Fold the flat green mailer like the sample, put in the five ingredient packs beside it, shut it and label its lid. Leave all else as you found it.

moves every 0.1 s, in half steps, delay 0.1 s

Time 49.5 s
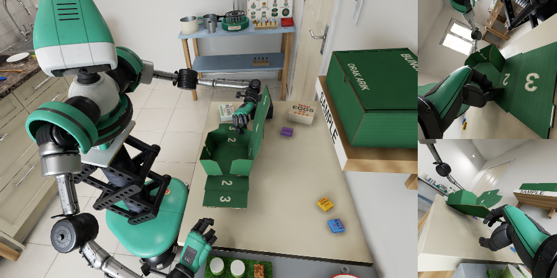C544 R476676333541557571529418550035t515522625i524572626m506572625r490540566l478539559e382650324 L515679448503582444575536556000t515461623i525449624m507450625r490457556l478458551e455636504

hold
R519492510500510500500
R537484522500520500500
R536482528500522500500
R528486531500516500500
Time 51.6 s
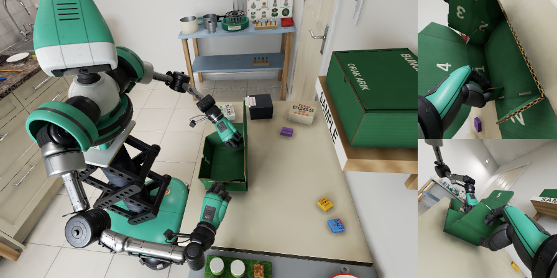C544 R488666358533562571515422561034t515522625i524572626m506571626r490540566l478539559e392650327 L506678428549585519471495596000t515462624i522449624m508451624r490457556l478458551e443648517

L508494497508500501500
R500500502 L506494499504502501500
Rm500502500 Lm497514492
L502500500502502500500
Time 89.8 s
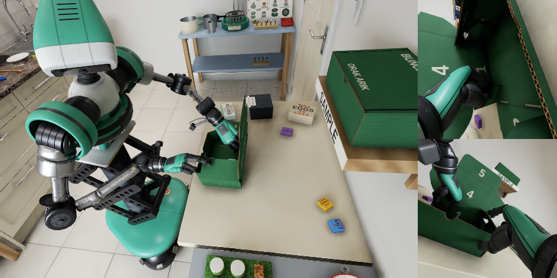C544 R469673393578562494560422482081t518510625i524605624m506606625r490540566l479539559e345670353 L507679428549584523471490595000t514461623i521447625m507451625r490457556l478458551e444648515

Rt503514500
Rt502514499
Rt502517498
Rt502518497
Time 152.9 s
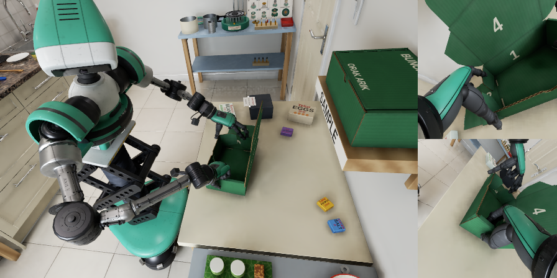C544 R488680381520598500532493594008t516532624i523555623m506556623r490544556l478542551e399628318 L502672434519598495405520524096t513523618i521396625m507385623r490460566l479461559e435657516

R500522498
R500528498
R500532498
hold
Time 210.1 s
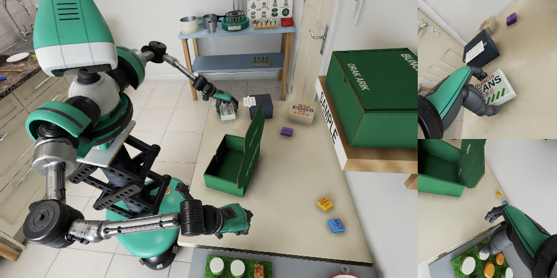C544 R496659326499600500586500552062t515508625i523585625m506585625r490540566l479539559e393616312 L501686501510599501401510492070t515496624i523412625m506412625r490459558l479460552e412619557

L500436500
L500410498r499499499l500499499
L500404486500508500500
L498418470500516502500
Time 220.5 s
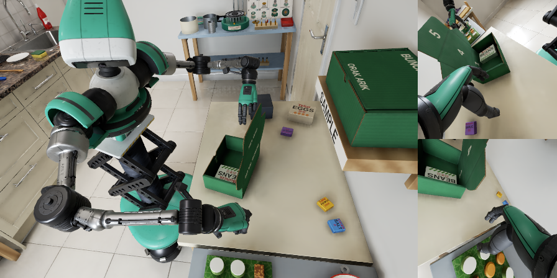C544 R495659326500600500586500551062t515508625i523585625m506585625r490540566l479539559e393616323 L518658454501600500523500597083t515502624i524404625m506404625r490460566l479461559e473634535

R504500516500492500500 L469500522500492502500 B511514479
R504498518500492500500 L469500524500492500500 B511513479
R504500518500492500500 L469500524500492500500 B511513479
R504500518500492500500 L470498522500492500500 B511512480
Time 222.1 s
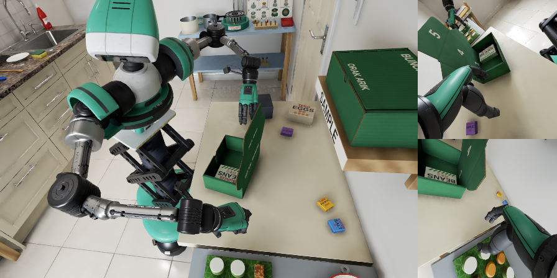C544 R495659326499600501586500551062t515508625i523585625m506585625r490540566l479539559e395617333 L519658454500600500524499597083t515502624i524404625m506404625r490460566l479461559e494606552

R500498504500498500500 L491500507498498500500 B503503495
R500498504 B502502497
L498498502
hold
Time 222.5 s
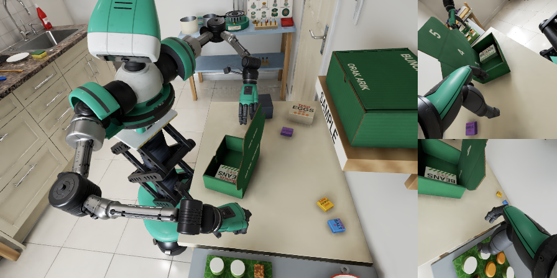C544 R495659326499600501586500551062t515508625i523585625m506585625r490540566l479539559e396618333 L519658453500600500524500597083t515502624i524404625m506404625r490460566l479461559e495599553

hold
hold
hold
L506500503
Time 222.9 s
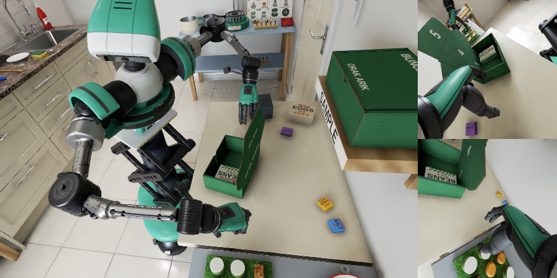C544 R495659326499600501586500551062t515508625i523585625m506585625r490540566l479539559e396618333 L519658454500600500524500597083t515502624i524404625m506404625r490460566l479461559e495598553

L536500518497504494500t500505500i500495500m500495500
L568502532495508489500t500510499i500491499m500489500
L584504540494510485500i500492499
L586506542496510484500m500495500
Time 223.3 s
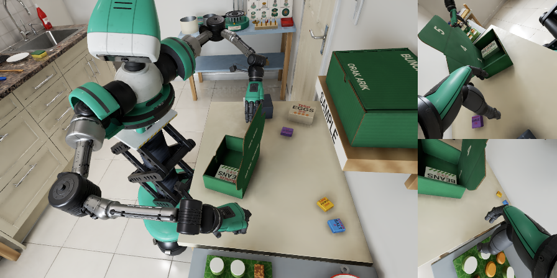C544 R495659326499600501586500551062t515508625i523585625m506585625r490540566l479539559e396618333 L531659459507600496529502596096t515511623i524395625m506395625r490460566l479461559e494597553

L588504541496508484500
L588504539494508485500
L586504542494510485500
L586504542496510484500
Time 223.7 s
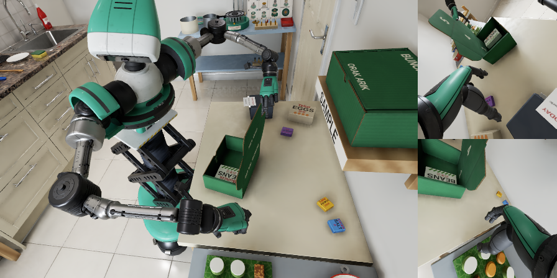C544 R495659326499600501586500551062t515508625i523585625m506585625r490540566l479539559e396618333 L550660468517598491535502594096t515512623i524394624m506394625r490460566l479461559e496603552

L586502540496508484500
L586504540496508484500
L588504539496510484500
L586504540496510484500
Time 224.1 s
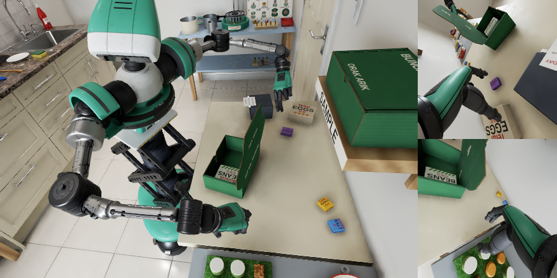C544 R495659326499600501586500551062t515508625i523585625m506585625r490540566l479539559e396618333 L567660475526596487541502591096t515512623i524394624m506394625r490460566l479461559e499611550

L581504536496508484500
L570502531496506486500
L547500522497504490500
L526500513499502494500
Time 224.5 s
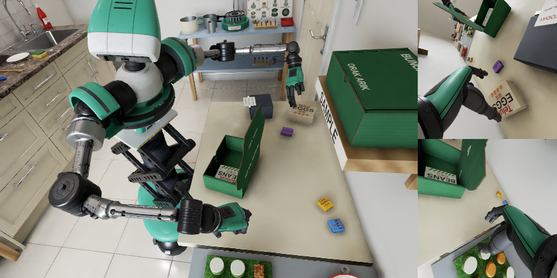C544 R495659326499600501586500551062t515508625i523585625m506585625r490540566l479539559e396618333 L584661482535592481547501588096t515512623i524394624m506394625r490460566l479461559e505623540

hold
hold
L500498500
hold
L502504498
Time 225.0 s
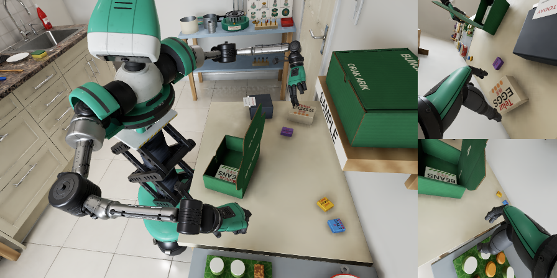C544 R495659326499600501586500551062t515508625i523585625m506585625r490540566l479539559e396618333 L586661483536591481547500588096t515512623i524394624m506394625r490460566l479461559e505624539

L513534490
L526564485
L530574482
L526564485
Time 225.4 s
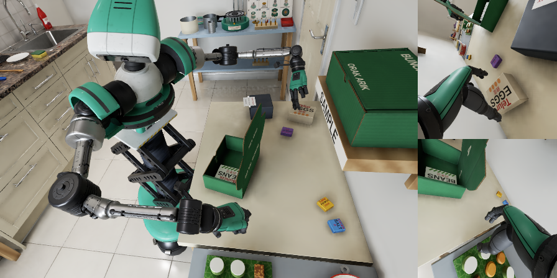C544 R495659326499600501586500551062t515508625i523585625m506585625r490540566l479539559e396618333 L589671481535592481547501588096t515512623i524394624m506394625r490460566l479461559e508629532

L517546490
L509530495
L506514497
hold
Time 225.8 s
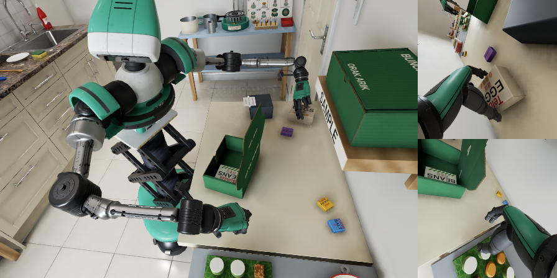C544 R495659326499600501586500551062t515508625i523585625m506585625r490540566l479539559e396618333 L593679479535592481547501588096t515512623i524394624m506394625r490460566l479461559e510632527

hold
hold
Lt500491501i500505501m500505500
hold
Lt500492501i500505501m500505500
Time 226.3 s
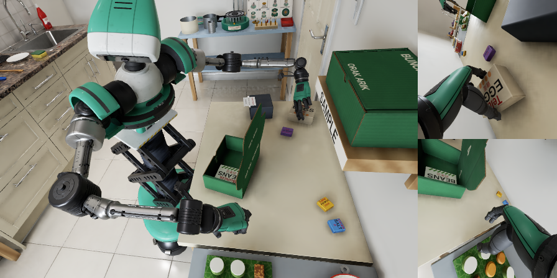C544 R495659326499600501586500551062t515508625i523585625m506585625r490540566l479539559e396618333 L593680479536591481547500588096t515508624i524397625m506397625r490460566l479461559e510632527

Lt500500501i500500501m500505500
Lm500505500
Lm500505500
Lt500494501i500503501m500501500
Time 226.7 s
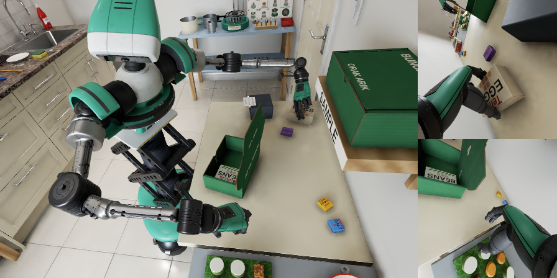C544 R495659326499600501586500551062t515508625i523585625m506585625r490540566l479539559e396618333 L593680479536591481547500588094t515508624i524397625m506402625r490460566l479461559e510632527

Lt501488502i499506501m500502500r500500498l500500498
Lt501482502i499509502m500505500r500500497
Lm500507500r500500497l501500497
Li500508502m500508501r500500497
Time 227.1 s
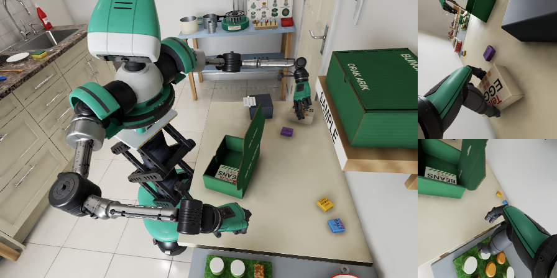C544 R495659326499600501586500551062t515508625i523585625m506585625r490540566l479539559e396618333 L593680479536591481547500588088t515503625i523399625m506401625r490460564l479461557e510632527

Lr500500497l501499498
Lt500487501m500507500r500500497l500500498
hold
Lt499487502r500500497l500500498
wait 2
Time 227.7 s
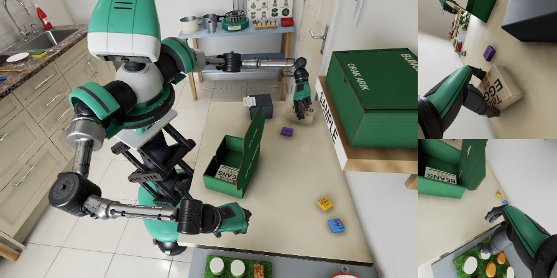C544 R495659326499600501586500551062t515508625i523585625m506585625r490540566l479539559e396618333 L593680479536591481547500588087t515504625i524401626m506403625r490460559l479460553e510632527

Lt500486502i500506501r500499498l500499498e500508496
L500498500e499516490
Le498520486
Lr499499499l500499499e498520484
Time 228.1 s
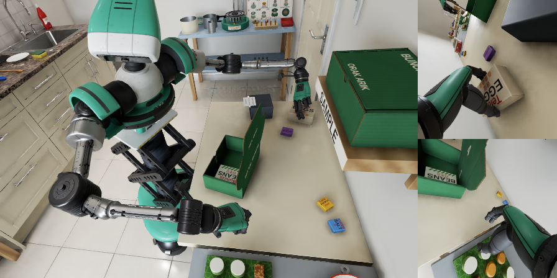C544 R495659326499600501586500551062t515508625i523585625m506585625r490540566l479539559e396618333 L593680479536591481547500588087t515504625i524401626m506403625r491459557l478459551e510633526

L496490500
L490476503
L485462508r500498500
L481450510
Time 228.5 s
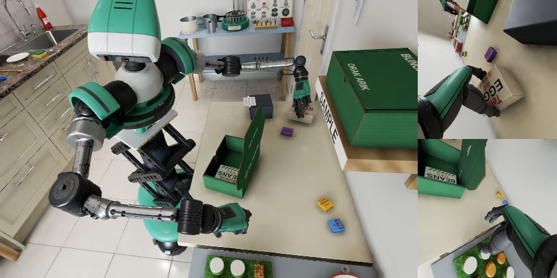C544 R495659326499600501586500551062t515508625i523585625m506585625r490540566l479539559e396618333 L592677479536592481547500589086t515503625i524401626m506403625r490458556l478458551e509636525

L479444511
L481440508
L480432504
L477422497
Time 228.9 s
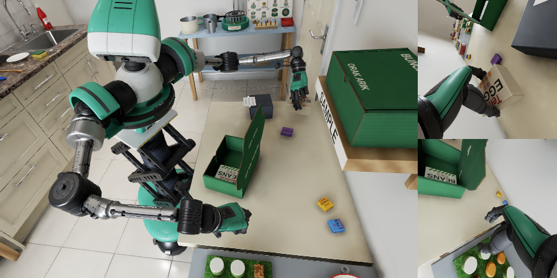C544 R495659326499600501586500551062t515508625i523585625m506585625r490540566l479539559e396618333 L588665481536591481547500589086t515503625i524401626m506403625r490457556l478458551e507633532

L452440484
L420470470
L399492462e449508557
L394496459500498500500e447520545
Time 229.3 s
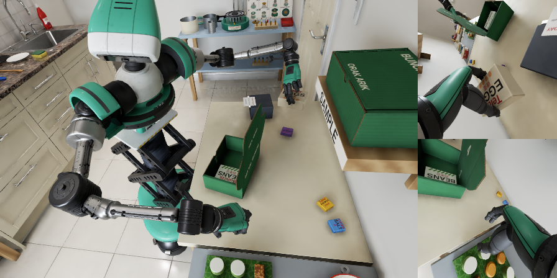C544 R495659326499600501586500551062t515508625i523585625m506585625r490540566l479539559e396618333 L573655476536591482546500589086t515503625i524401626m506402625r490457556l478458551e499631543

L394498459
L394498461
L394496461498500502500
L396496461498498502500
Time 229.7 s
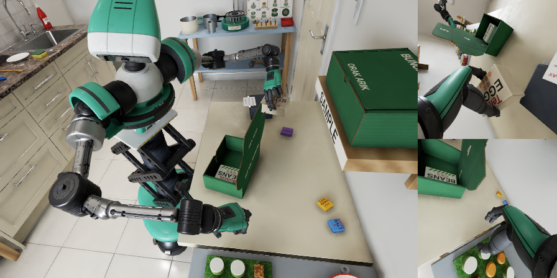C544 R495659326499600501586500551062t515508625i523585625m506585625r490540566l479539559e396618333 L553655469537591482545499589086t515503625i524401626m506403625r490457556l478458551e491636548

L396496461
L398498460
L404498456
L413498448498498500500
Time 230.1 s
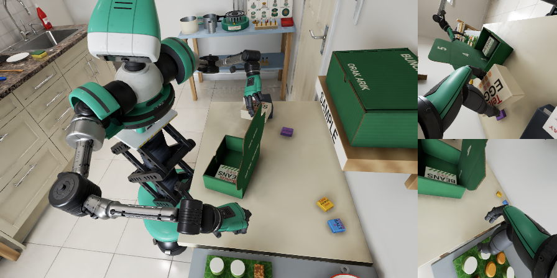C544 R495659326499600501586500551062t515508625i523585625m506585625r490540566l479539559e396618333 L531655460537591482544500590086t515503625i524401626m506403625r490457556l478458551e483642550

L424498437
L434498428500498502500
L448498422
L461500418498498500500e568474463
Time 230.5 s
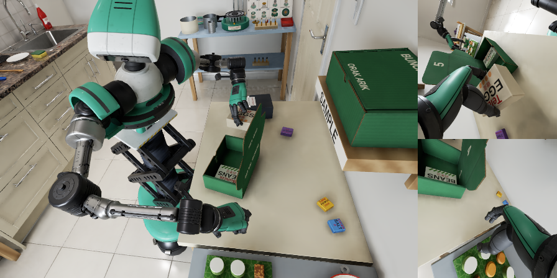C544 R495659326499600501586500551062t515508625i523585625m506585625r490540566l479539559e396618333 L515655446537592483543499590086t515503625i524401626m506402625r490457556l478458551e485641549

L473502411e561530422
L477502400498498500500e554566386
L481500396e545560377
L482498402
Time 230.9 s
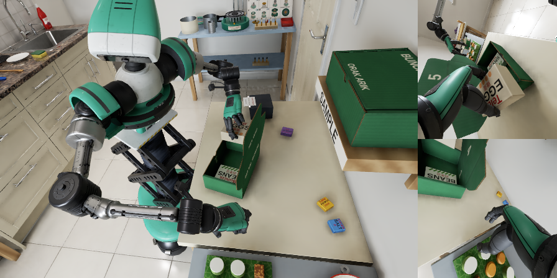C544 R495659326499600500586500551062t515508625i523585625m506585625r490540566l479539559e396618333 L509655426537592484541500591086t515503625i524401626m506402625r490457556l478458551e499644534

L487498425
L493500457
L498500480
L499498494
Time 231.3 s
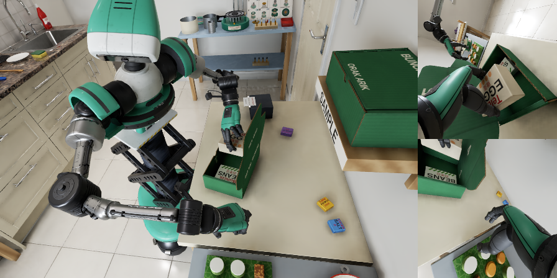C544 R495659326499600501586500551062t515508625i523585625m506585625r490540566l479539559e396618333 L507656412537592483541500591086t515503625i524401626m506402625r490457556l478458551e504650514

hold
hold
L500504500
L502528504
L505554505
